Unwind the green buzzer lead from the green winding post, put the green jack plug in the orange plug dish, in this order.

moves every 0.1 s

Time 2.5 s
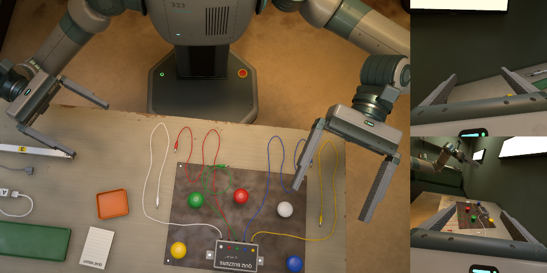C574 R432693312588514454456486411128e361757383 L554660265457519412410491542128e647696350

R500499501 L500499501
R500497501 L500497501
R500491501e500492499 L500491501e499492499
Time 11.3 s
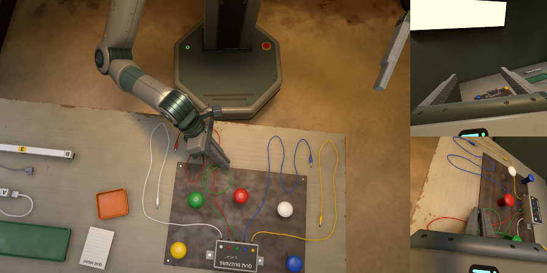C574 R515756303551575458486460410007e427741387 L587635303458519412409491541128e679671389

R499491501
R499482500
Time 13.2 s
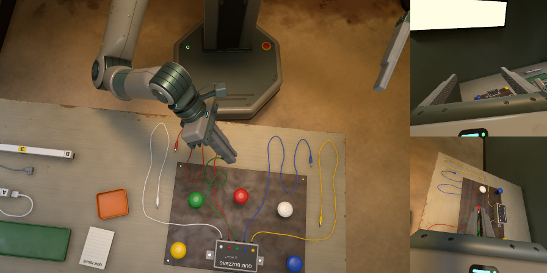C574 R516710298553572456477461411007e433721363 L587635303458519411409491541128e679671389

R502422483502511487500e520466469
R503423479502511486500e522466470
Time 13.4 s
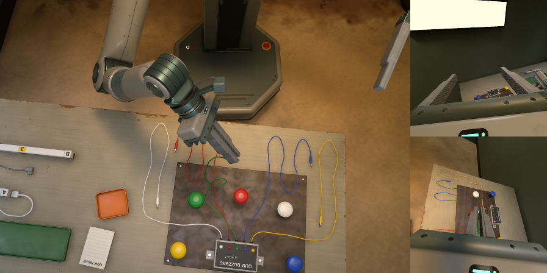C574 R516697295555569453470464411007e436716358 L587635303458519411409491541128e679671389

R504426474502511487500e521463471
R508437462501509489500e524463473
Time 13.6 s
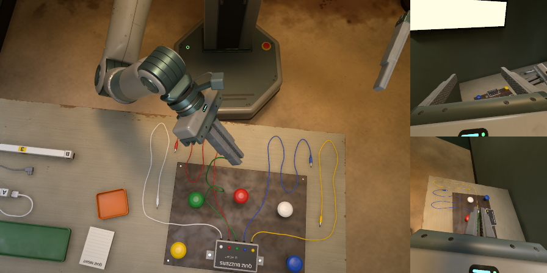C574 R517686291557566451462468413007e439710354 L587635303458519411409491541128e679671389

R510450450501507491500e525463475
R507464438500505493500e523466479
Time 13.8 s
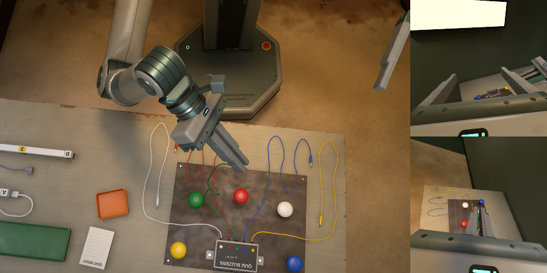C574 R519677284559563450457471414007e443704349 L587635303458519411409491541128e679671389

R500475431500504495500e518467482
R486481430499504497500e510469486
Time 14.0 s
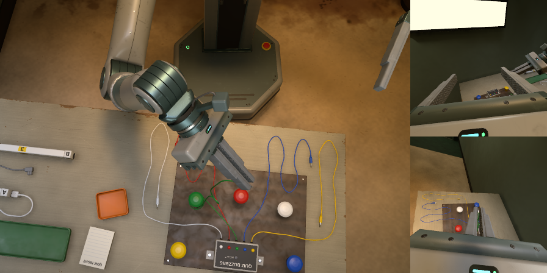C574 R520672274559562449455473415007e446698346 L587635303458519411409491541128e679671389

R473484433499503497500e503468488
R459485440499503497500e494470492
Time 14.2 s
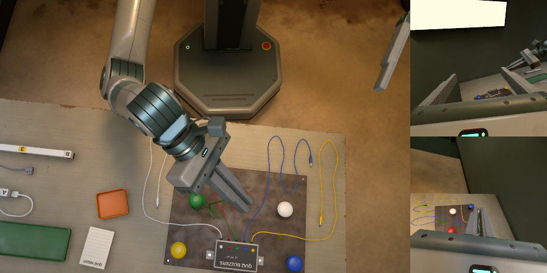C574 R517670263560561448453474415007e447693344 L587635303458519411409491541128e679671389

R447485449499503497500e487472495
R436485461499503497500e479476499
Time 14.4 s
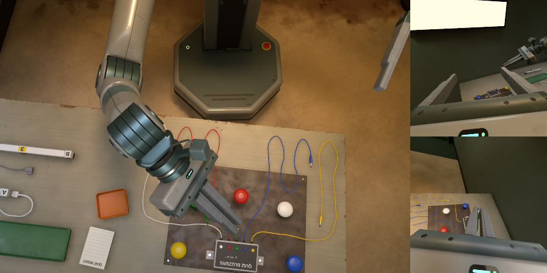C574 R510668254560560448452475416007e446688343 L587635303458519411409491541128e679671389

R430485475499503497500e472480502
R426485491e466487507
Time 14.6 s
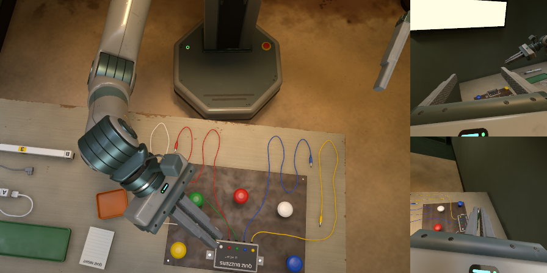C574 R500665248560559447450476417007e442684343 L587635303458519411409491541128e679671389

R426483506500502498500e462492511
R430483523500502497500e459501515
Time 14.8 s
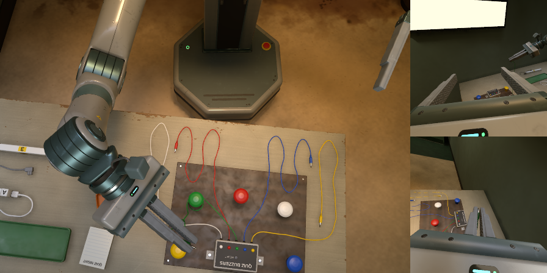C574 R489663248560558446449476417007e436683344 L587635303458519412409491541128e679671389

R436482537501502497500
R447483550501502497500
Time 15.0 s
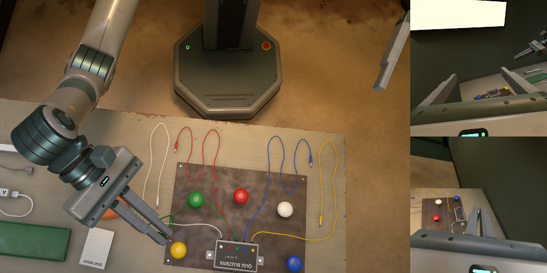C574 R478660252561557445447477418007e429684347 L587635303458519412409491541128e679671389

R458482560501502497500
R474482568501501497500
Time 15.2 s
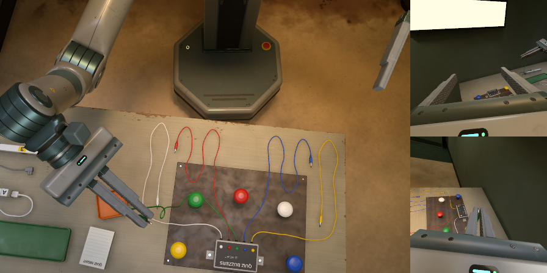C574 R470658261561556444446478419007e422686351 L587635303458519412409491541128e679671389

R489482572501501497500e464514525
R507482572501501497500e470509521
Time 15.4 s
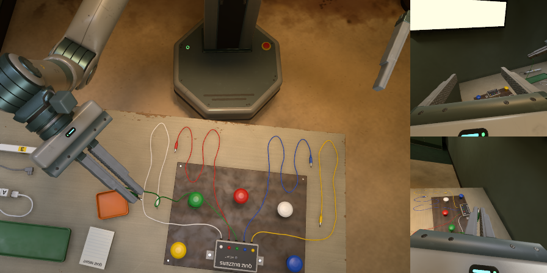C574 R467655271561555443444479420007e416689355 L587635303458519412409491541128e679671389

R522482570501501497500e470501520
R538483564502500497500e483496510
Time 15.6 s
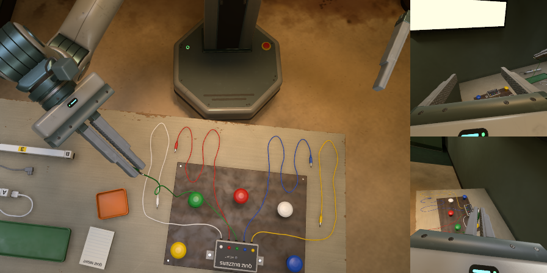C574 R469652282561554442443480420007e411689358 L587635303458519412409491541128e679671389

R551483555502500496500
R562484542502500496500
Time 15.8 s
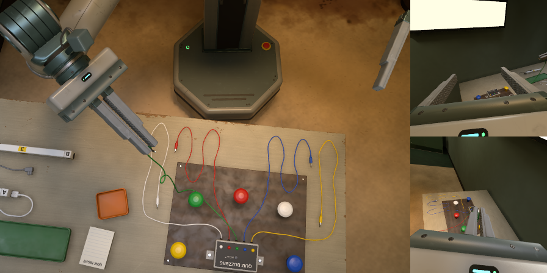C574 R476649291562554442442481421007e409688359 L587635303458519412409491541128e679671389

R569484528501500496500
R574484511501500497500
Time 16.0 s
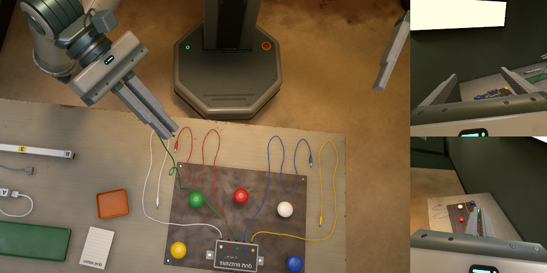C574 R486647297562553443441483421007e413687356 L587635303458519412409491541128e679671389

R574484496501501497500e552486468
R570484480500501497500
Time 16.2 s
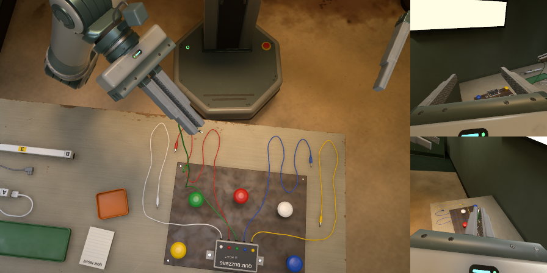C574 R498645297563553443441485421007e420684351 L587635303458519411409491541128e679671389

R563484466500501497500
R552484453500501497500
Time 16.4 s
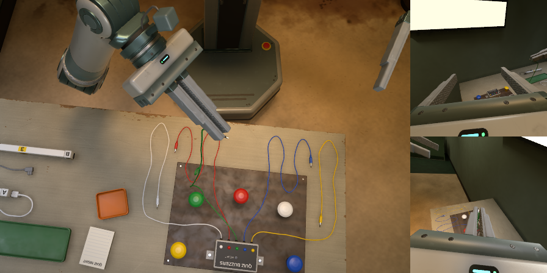C574 R508642292563552443440486421007e429682347 L587635303458519411409491541128e679671389

R541485442500502497500
R526486434499502497500
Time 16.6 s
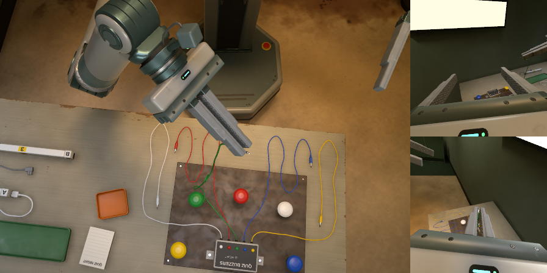C574 R516640284564552443440487421007e436678343 L587635303458519411409491541128e679671389

R511487429499502497500e530480488
R494487428499502497500
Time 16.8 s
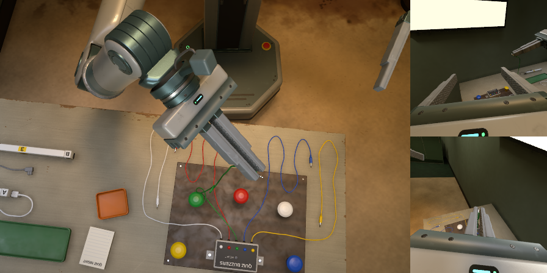C574 R520638273564551443439488421007e440675341 L587635303458519411409491541128e679671389

R479486430499502497500
R462486437499502497500
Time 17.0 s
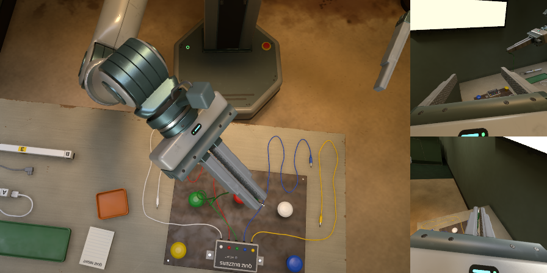C574 R518636262565550443439489421007e443671340 L587635303458519411409491541128e679671389

R450486445499503497500
R438485458500503497500
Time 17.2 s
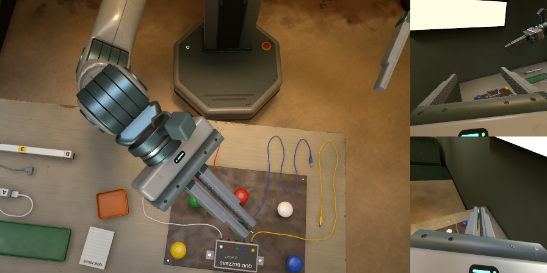C574 R514635254565550443439490422007e443666340 L587635303458519411409491541128e679671389

R430484470500503497500e481478505
R425484487500502497500e474484507
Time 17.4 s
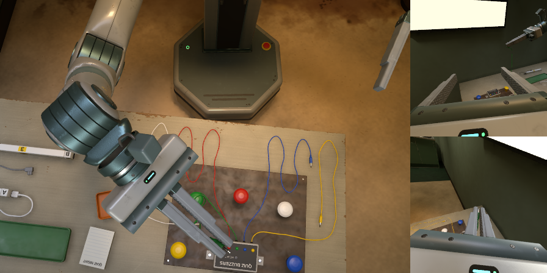C574 R502632246565548442437492423007e440662340 L587635303458519411409491541128e679671389

R424483502500502497500
R428483518500502497500
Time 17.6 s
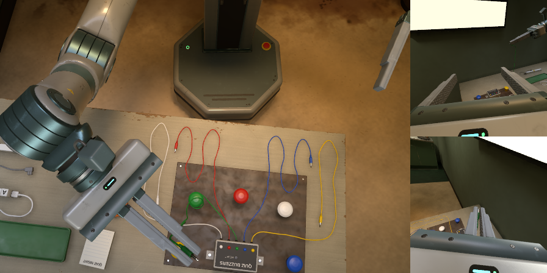C574 R490630245565547441436493423007e435660342 L587635303458519412409491541128e679671389

R433482532500502497500
R443482546501501496500
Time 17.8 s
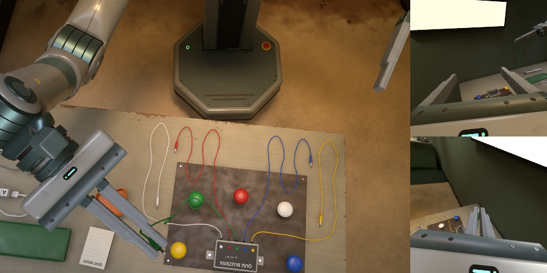C574 R479627249565546440435494424007e428660344 L587635303458519412409491541128e679671389

R454482557501501496500
R468482566501501496500e464517519
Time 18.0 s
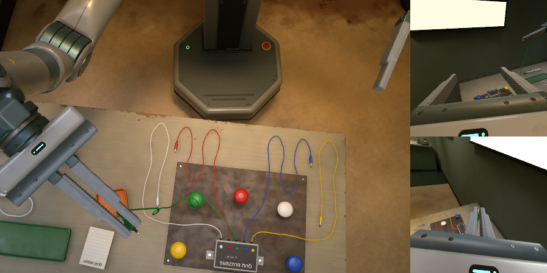C574 R471624257566545440434495425007e421662348 L587635303458519412409491541128e679671389

R483483571501501497500e472517516
R500483574501500497500
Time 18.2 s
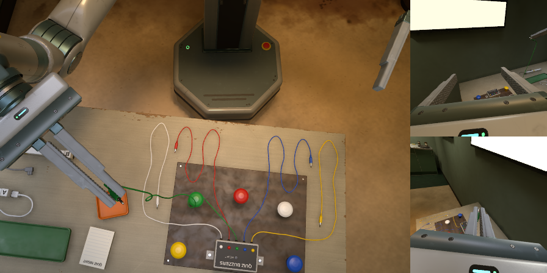C574 R467621267566543439433497426007e416665351 L587635303458519412409491541128e679671389

R515484573502500497500
R530486568
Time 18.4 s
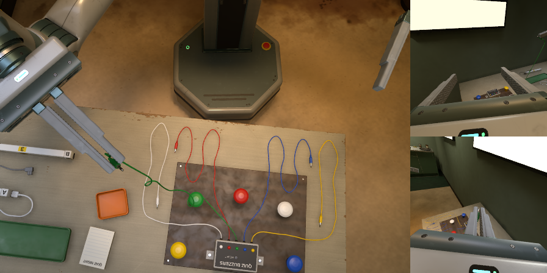C574 R468619278566543438433498426007e413667353 L587635303458519412409491541128e679671389

R543490562
R554493555501499499500e506498496
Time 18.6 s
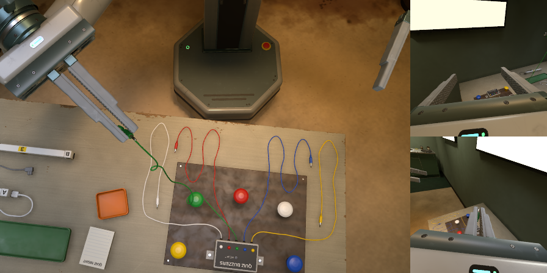C574 R473617288566542438432499426007e412668353 L587635303458519412409491541128e679671389

R561497548e509496494
R567499542e516492490
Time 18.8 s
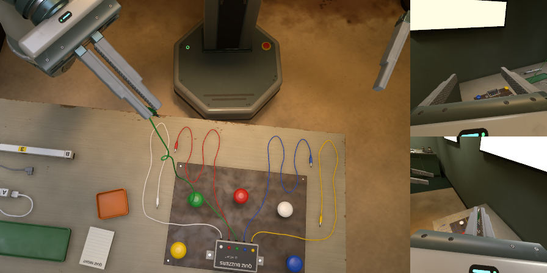C574 R482616296566542438432499427007e413667352 L587635303458519412409491541128e679671389

R570500537
R573501533
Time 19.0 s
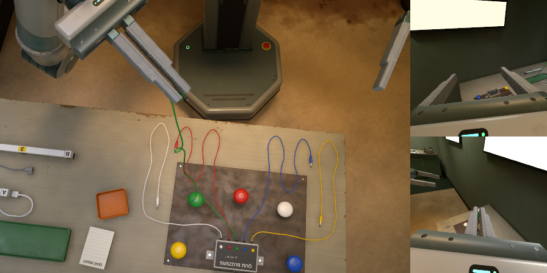C574 R493616302567542439432500426007e416665350 L587635303458519412409491541128e679671389

R573501529
R574502525
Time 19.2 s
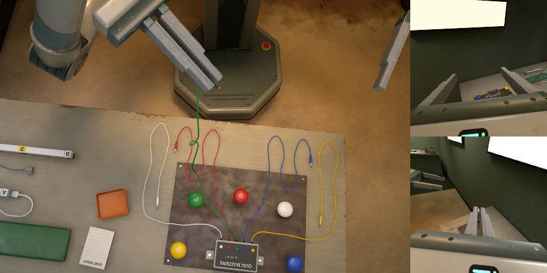C574 R504617306567542439432500426007e422663347 L587635303458519411409491541128e679671389

R574502522e549491479
R569502518e550491481
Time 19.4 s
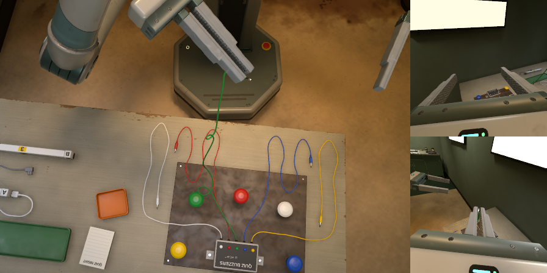C574 R516617310567543439433500426007e429661344 L587635303458519411409491541128e679671389

R560502515
R541501510
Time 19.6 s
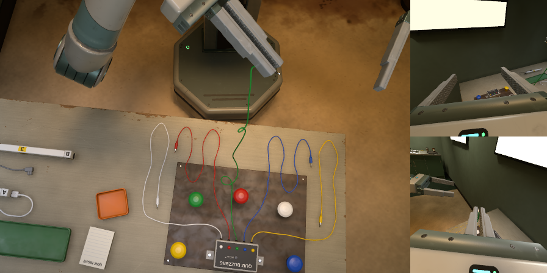C574 R527618312567543439433500426007e437659341 L587635303458519411409491541128e679671389

hold
hold
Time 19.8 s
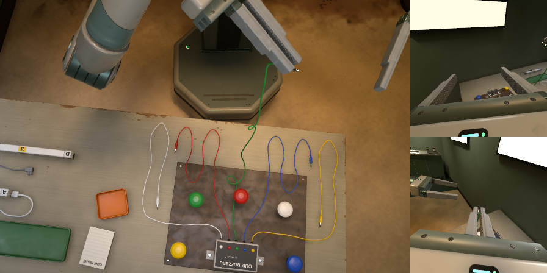C574 R532618313567543439433500426007e440658340 L587635303458519411409491541128e679671389

hold
hold
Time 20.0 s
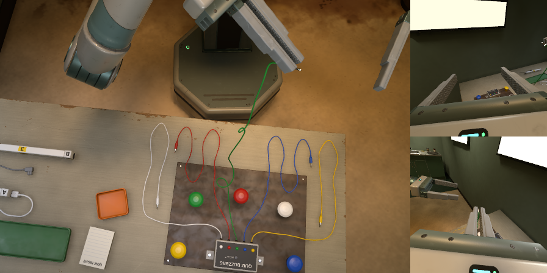C574 R532618313567542439433500426007e441658340 L587635303458519412409491541128e679671389

hold
hold
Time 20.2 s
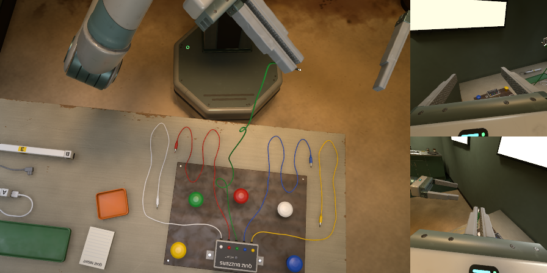C574 R532618313567542439433500426007e441658340 L587635303458519412409491541128e679671389

hold
hold
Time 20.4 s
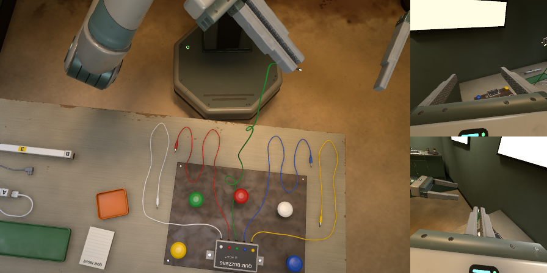C574 R532618313567542439433500426007e441658340 L587635303458519412409491541128e679671389

hold
hold
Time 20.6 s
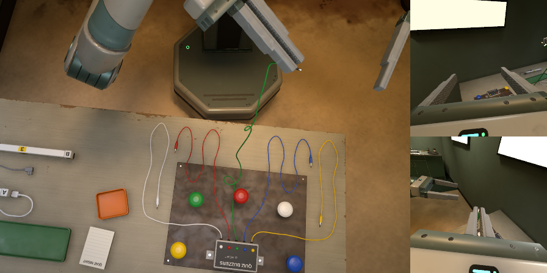C574 R532618313567542439433500426007e441658340 L587635303458519411409491541128e679671389

hold
hold
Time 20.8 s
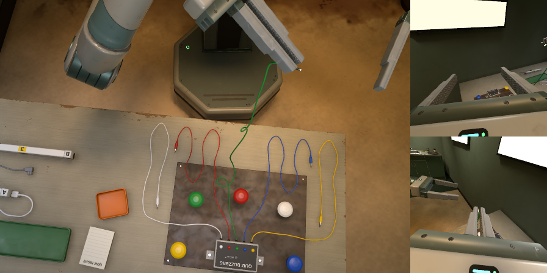C574 R532618313567542439433500426007e441658340 L587635303458519411409491541128e679671389

hold
hold
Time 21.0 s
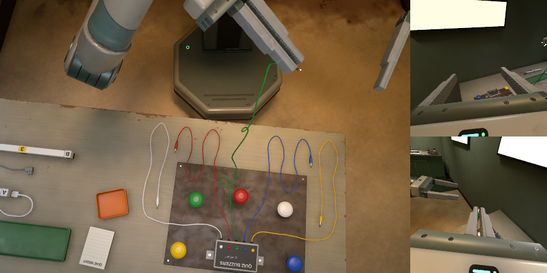C574 R532618313567542439433500426007e441658340 L587635303458519412409491541128e679671389

hold
hold
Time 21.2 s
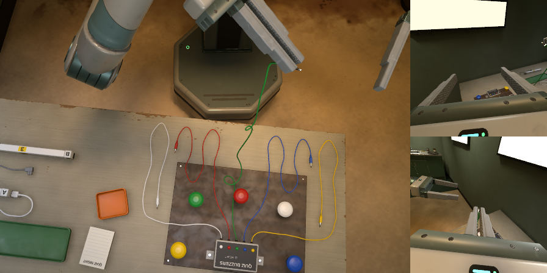C574 R532618313567542439433500426007e441658340 L587635303458519412409491541128e679671389

hold
hold
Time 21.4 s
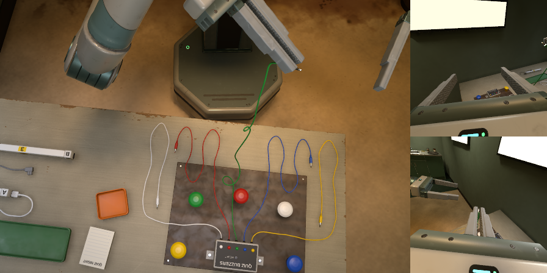C574 R532618313567542439433500426007e441658340 L587635303458519412409491541128e679671389

hold
hold
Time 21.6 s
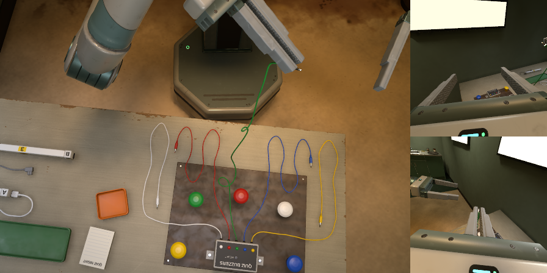C574 R532618313567542439433500426007e441658340 L587635303458519412409491541128e679671389

hold
hold
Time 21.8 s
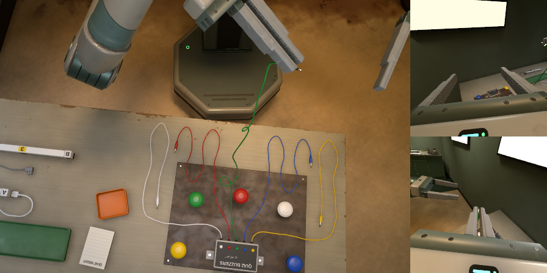C574 R532618313567542439433500426007e441658340 L587635303458519412409491541128e679671389

hold
hold
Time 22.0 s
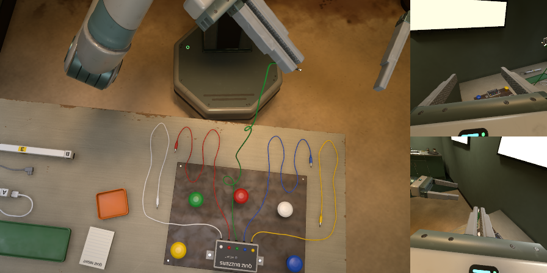C574 R532618313567542439433500426007e441658340 L587635303458519412409491541128e679671389

hold
hold
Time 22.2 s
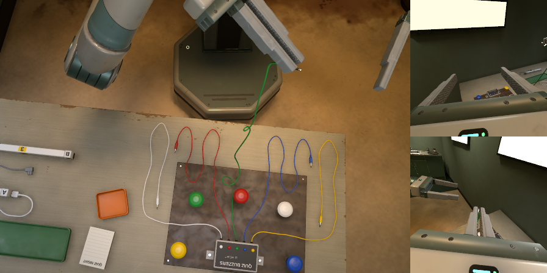C574 R532618313567542439433500426007e441658340 L587635303458519412409491541128e679671389

hold
hold
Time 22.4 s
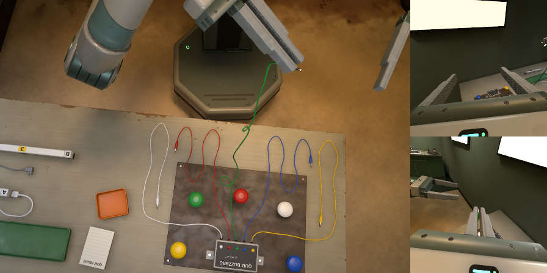C574 R532618313567542439433500426007e441658340 L587635303458519412409491541128e679671389

R499496485500501500500
R499492468500502500500
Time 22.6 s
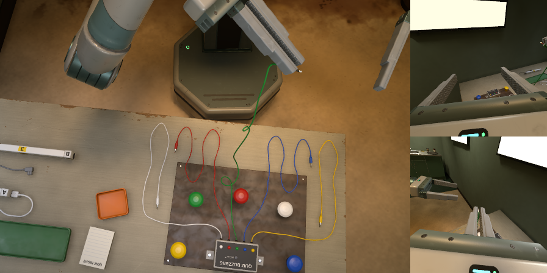C574 R532618311567543439433500426007e441658340 L587635303458519411409491541128e679671389

R499488448500503500500
R498486437500504499500
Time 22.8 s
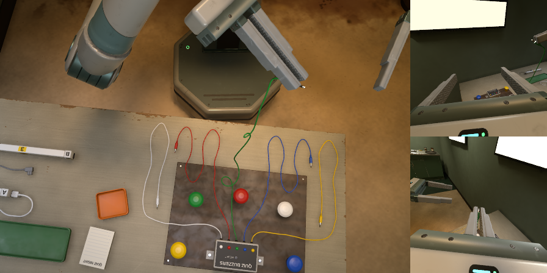C574 R533616303566543439432500427007e442657340 L587635303458519411409491541128e679671389

R497484430499506499500
R495483428499506499500e515490497
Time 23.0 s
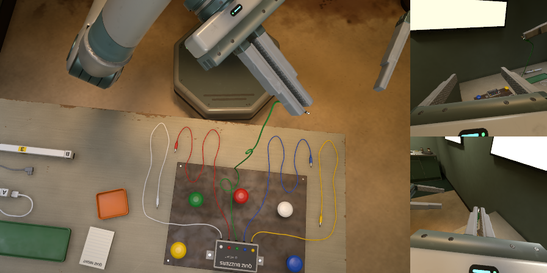C574 R533614292565543437430501429007e443656340 L587635303458519411409491541128e679671389

R494483427498507499500
R493483427499507500500
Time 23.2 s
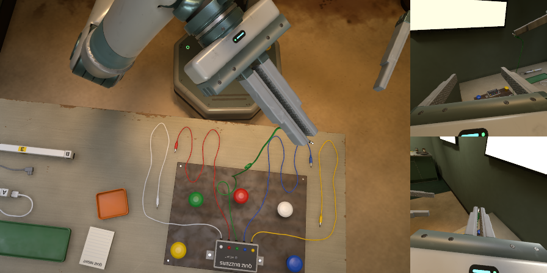C574 R532611280563543435428501431007e446654339 L587635303458519411409491541128e679671389

R490483426498508500500
R487483427499509500500
